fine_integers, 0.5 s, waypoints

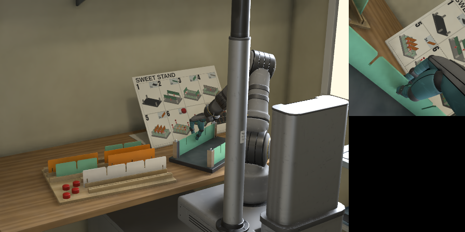R 540 -131 910, 12 2 -99, 94 31 13, 0, tips 13 32 104, 19 43 106, 4 45 105. Base. Camera -1020 942 1597, 81 -50 -30, -53 -85 0
53971,-13099,91025,17936,24677,1393,0,1331,3250,10426,1857,4269,10564,392,4469,10533,0,0,0

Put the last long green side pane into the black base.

53927,-13073,91019,17937,24677,1391,337,1327,3033,10416,1830,4574,10567,391,4740,10529,15,7,2
